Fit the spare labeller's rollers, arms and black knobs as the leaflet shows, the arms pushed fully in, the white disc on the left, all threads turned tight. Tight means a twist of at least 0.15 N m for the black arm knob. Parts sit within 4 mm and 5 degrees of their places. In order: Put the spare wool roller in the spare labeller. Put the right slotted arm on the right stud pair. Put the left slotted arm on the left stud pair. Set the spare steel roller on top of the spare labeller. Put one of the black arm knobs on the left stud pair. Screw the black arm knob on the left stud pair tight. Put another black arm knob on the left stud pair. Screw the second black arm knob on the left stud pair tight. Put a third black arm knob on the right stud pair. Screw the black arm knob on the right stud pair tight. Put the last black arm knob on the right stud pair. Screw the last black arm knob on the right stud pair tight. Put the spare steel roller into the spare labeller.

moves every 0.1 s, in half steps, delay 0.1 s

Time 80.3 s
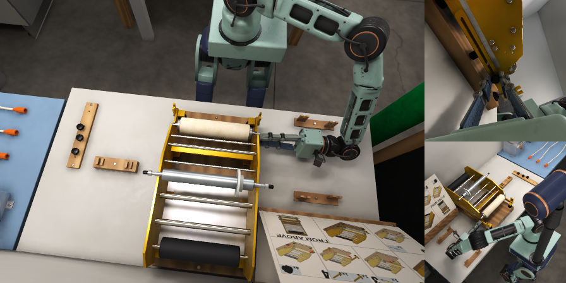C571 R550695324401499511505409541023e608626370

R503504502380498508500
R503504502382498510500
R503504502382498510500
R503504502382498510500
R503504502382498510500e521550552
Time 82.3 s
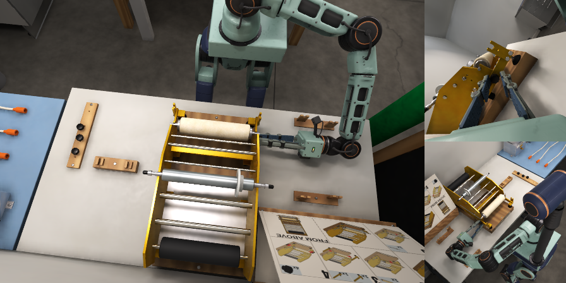C571 R550696324401500511509555583030e616640386

R500500500616500489500
R498500499619500489500e482458458
R498500499616500489500
R500500500616500489500
R500502500616500489500
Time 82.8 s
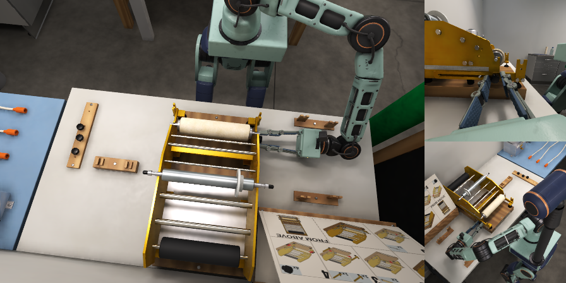C571 R550696324401500511509450586030e611629374

R500500500619500489500e474474459
R499500502619500489500
R499500502614500490500
R498500499615500488500e472484463
R498500499616500489500
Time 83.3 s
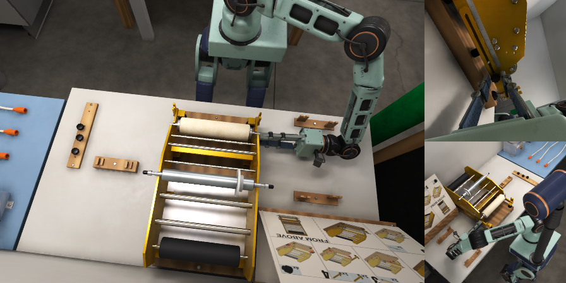C571 R550696324401500510499400492030e603622363

R500502500608500491500
R500500500568500494500
hold
R499500502503500499500
hold
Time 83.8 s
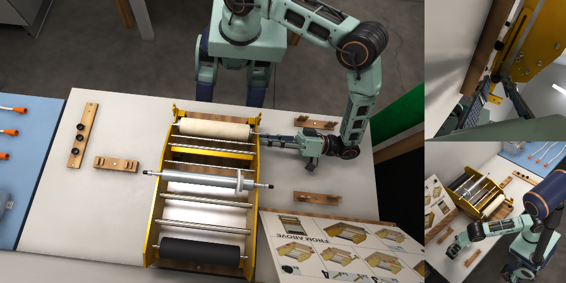C571 R550696324401501510493425435030e598620358

R500500500492500502487
R500500500451500506500
R500500500406502509500
R501502503386500510500e533514541
R501502503384500511500
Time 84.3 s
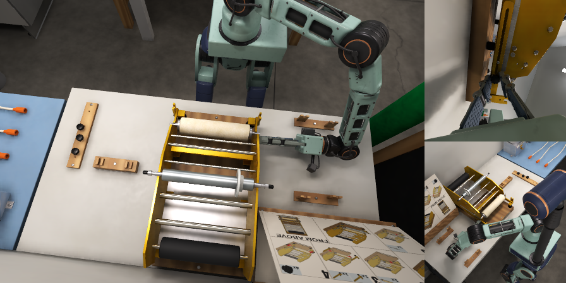C571 R550695323401500511498403477023e603623363

R502502504382500510500
R502502504382500510490e533524545
R502504504382500510500
R503504502379500510500
R503504502382500510500e528536549
